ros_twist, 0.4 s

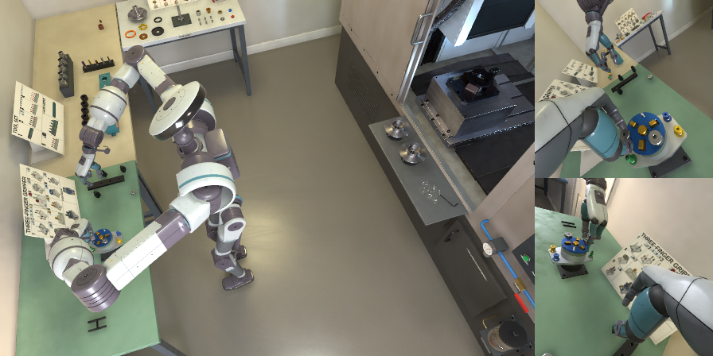R 543 -268 191, -1 0 -100, 83 56 -1, 19, tips 22 30 153, 22 86 155, 9 54 92. L 587 29 157, 2 0 -100, -1 100 0, 9, tips 22 -37 153, 24 -77 155, 9 -56 78. Base. Camera -76 993 1805, -11 -52 -84, -96 28 -5

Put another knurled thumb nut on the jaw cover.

right_twist: {linear: {x: 0.000, y: 0.000, z: 0.000}, angular: {x: 0.00, y: 0.00, z: 0.00}}
right_gripper: {position: 0.019}
right_thumb: {thumb_x: 0.000, thumb_y: 0.000, thumb_z: 0.000}
right_index: {index_x: 0.000, index_y: 0.000, index_z: 0.000}
right_middle: {middle_x: 0.000, middle_y: 0.000, middle_z: 0.000}
left_twist: {linear: {x: 0.000, y: 0.000, z: 0.000}, angular: {x: 0.00, y: 0.00, z: 0.00}}
left_gripper: {position: 0.016}
left_thumb: {thumb_x: -0.002, thumb_y: 0.032, thumb_z: 0.005}
left_index: {index_x: -0.002, index_y: -0.029, index_z: 0.003}
left_middle: {middle_x: 0.000, middle_y: 0.000, middle_z: 0.009}
cmd_vel: {linear: {x: 0.000, y: 0.000}, angular: {z: 0.000}}
